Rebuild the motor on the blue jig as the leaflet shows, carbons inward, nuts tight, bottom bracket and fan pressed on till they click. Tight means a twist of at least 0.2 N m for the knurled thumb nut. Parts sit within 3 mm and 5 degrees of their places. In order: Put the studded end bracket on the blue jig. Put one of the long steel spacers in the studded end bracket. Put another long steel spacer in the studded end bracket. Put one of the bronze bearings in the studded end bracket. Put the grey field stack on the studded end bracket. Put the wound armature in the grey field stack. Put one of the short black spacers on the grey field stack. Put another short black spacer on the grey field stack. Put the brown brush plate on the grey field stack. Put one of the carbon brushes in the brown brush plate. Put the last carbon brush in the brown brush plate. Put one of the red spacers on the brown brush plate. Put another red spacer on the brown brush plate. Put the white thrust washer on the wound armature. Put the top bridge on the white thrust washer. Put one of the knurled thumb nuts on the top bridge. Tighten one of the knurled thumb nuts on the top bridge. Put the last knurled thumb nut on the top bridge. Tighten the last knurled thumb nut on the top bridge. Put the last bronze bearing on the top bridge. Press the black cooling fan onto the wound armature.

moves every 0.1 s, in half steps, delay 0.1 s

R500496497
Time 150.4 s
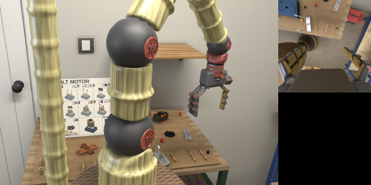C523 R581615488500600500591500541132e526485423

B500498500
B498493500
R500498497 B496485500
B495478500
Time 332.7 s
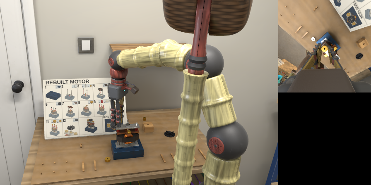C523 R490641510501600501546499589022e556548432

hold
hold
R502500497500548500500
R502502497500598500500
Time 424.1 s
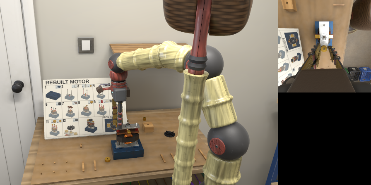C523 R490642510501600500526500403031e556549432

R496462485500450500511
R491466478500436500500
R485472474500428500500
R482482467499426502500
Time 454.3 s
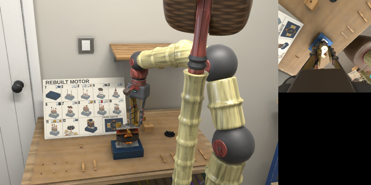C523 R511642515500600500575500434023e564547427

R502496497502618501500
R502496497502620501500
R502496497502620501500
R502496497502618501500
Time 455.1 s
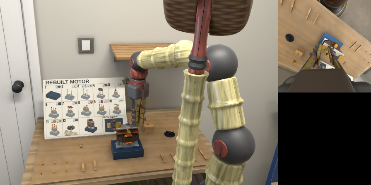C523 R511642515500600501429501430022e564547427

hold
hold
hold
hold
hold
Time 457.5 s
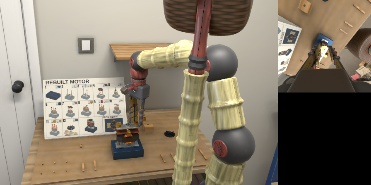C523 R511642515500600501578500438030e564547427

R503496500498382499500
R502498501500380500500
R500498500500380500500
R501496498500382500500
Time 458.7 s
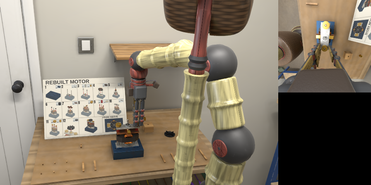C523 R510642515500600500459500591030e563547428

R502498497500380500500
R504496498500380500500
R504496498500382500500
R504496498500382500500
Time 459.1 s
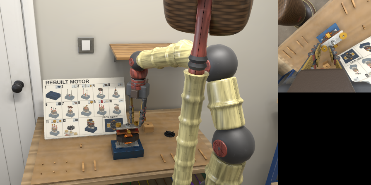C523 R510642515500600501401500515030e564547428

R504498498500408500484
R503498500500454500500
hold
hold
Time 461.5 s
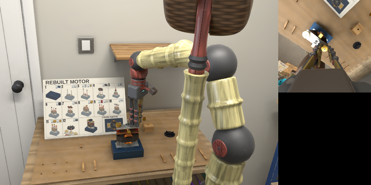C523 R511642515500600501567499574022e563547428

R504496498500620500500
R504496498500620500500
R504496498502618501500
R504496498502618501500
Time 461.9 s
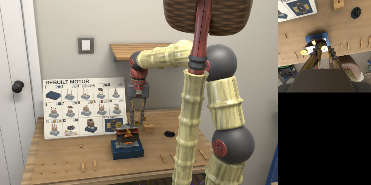C523 R511642515500600500600500495022e563547428

R504496498502620501500
R502496497499620502500
R502496497500618503500
R502496497502618501500
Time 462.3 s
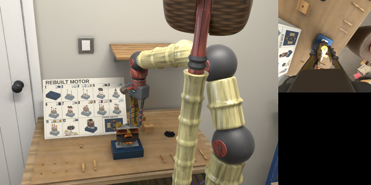C523 R511642515500600500559500419022e563547428

R502496497502620501500
R502496497500620500500
R502496497500620500500
R502496497500620500500
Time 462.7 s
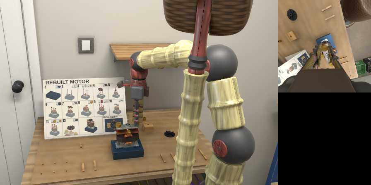C523 R511642515500600500475500403022e564547428

R502496497502594501500
R505498496500548500500
hold
hold
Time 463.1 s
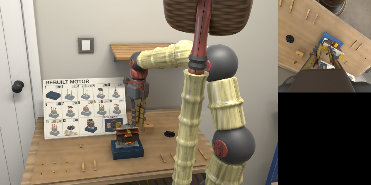C523 R511642515500600501429501430023e564547427

R502496497500500500510
R502496497500500500508
hold
hold
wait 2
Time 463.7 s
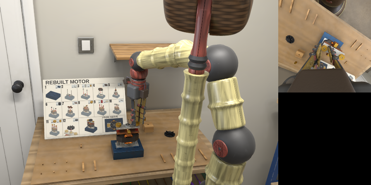C523 R511642514500600501429501430030e564547427

R503498500500494500500
R504498501500458500500
R504496501500422500500
R503496500498404499500
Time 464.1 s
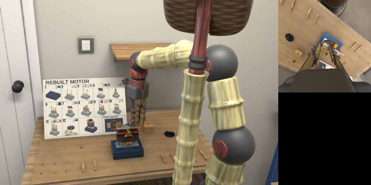C523 R511642514500600501438501421031e564547427

R504496498498400499500
R503498500500400500500
R503496500499402502500
R503496500500402500500
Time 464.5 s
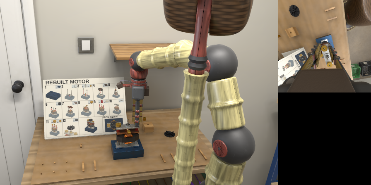C523 R511642515500600501507501400031e564547427

R503498500500408500500
R504500498500442500500
R503504500500478500500
R503504500
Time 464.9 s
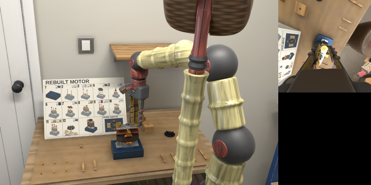C523 R511642515500600501564500423031e564547427

R503502500500500500484
hold
hold
hold
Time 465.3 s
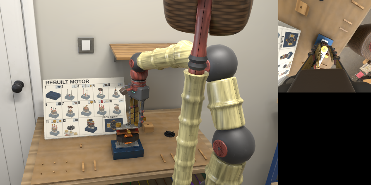C523 R511643515500600501564500423029e563547428

hold
hold
hold
hold
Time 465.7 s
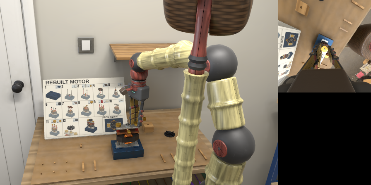C523 R511643515500600501564500423023e564547428

R502496497500504500500
R502496497500524500500
R502496497500546500490
R504496498499566502500
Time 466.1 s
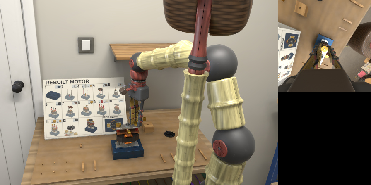C523 R511643515500600501558500419023e564547428

R504496498499580502500
R506496499500586500500
R502496497500586500500
R502496497500582500500
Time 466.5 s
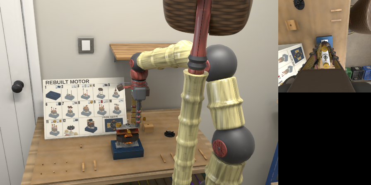C523 R511643515500600500509500400023e563547428

R504496498500576500500
R505496496500564500500
R502498497500552500500
R502498497500540500500
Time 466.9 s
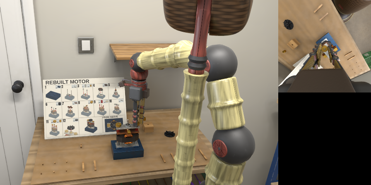C523 R511643515500600501457500410023e564547428

R502498497500530500500
R502498497500522500500
R504496495500514500500
hold
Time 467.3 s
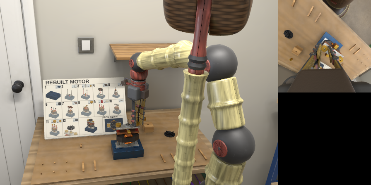C523 R510643515500600501438501421023e564547427

R504496495498504499500
hold
hold
R504496495500502500510
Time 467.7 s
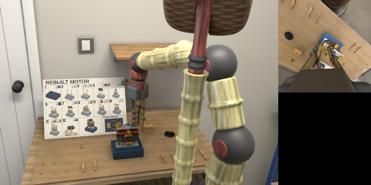C523 R510643515500600501436501423022e564547427

R504496495500500500508
hold
hold
hold
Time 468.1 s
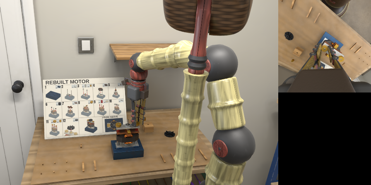C523 R511643515500600501435501424024e564547427

hold
hold
hold
R503498500
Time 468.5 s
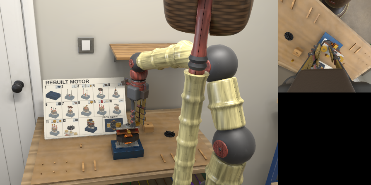C523 R511643514500600501436501423031e563547427

hold
hold
R503480500
R503460500
R506444502498494499500
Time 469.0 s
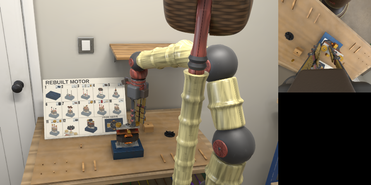C523 R511639514500600501436501423031e564547427

R507438508498486499505
R510444520500476497500
R515452534498468496500
R524464555500458493500
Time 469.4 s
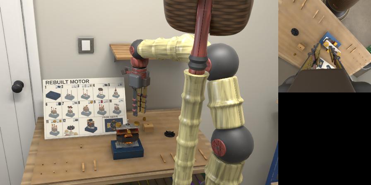C523 R512629517502600500446501416033e564546427

R529474574504450491500
R530502580507444490500
R528532583511442488500
R522558584515438486500
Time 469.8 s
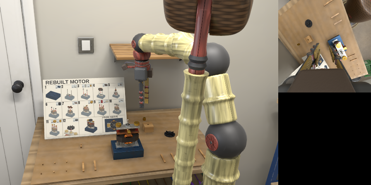C523 R518628536509599507488508401036e560549438

R515574586519434484500
R511582586519432482500
R508584583520430480500
R505586584518430479500
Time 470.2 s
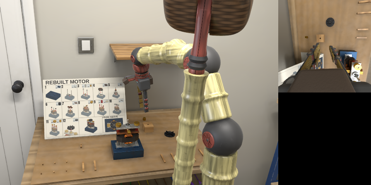C523 R521643552514597521532516407036e557552444

R502586584517430478500
R499582589514430478500
R499578589510432480500
R499566582496438482500
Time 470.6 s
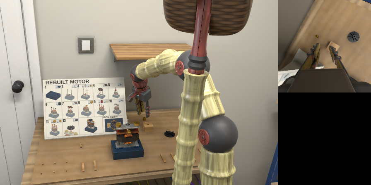C523 R521661571514592538576514437036e553558455

R500554570485446484500
R499538554484460488500
R503524537491474496500
R502506517498488499500
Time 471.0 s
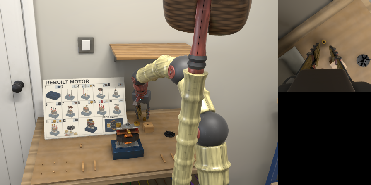C523 R521673586510594532595500469036e549568473

hold
R500498497500500500500
hold
hold
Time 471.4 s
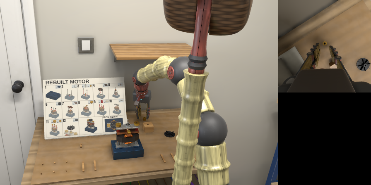C523 R521673587510594532595500470036e549569473

hold
hold
R502494497
hold
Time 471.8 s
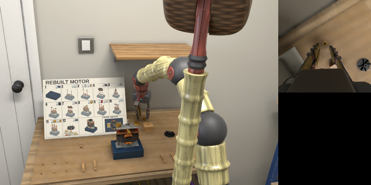C523 R521673587510594532595500470036e549569473

hold
hold
R506500509500500500493
R510502517
R510508520
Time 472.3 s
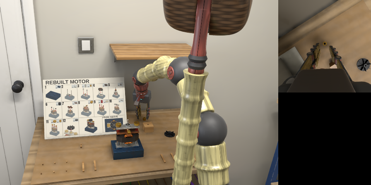C523 R522673587510594532595500470036e549569474

R508508516
R504512508
R502510501502500501481
hold
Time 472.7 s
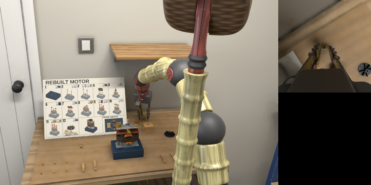C523 R523677591510594532595500470028e549572477

R501498498
hold
hold
hold
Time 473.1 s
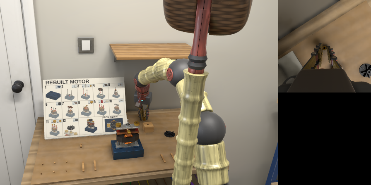C523 R523677591510594532595500470016e549572477

R502494497500498500493
R501484488
R496470475503496500500
R490454450507492500500
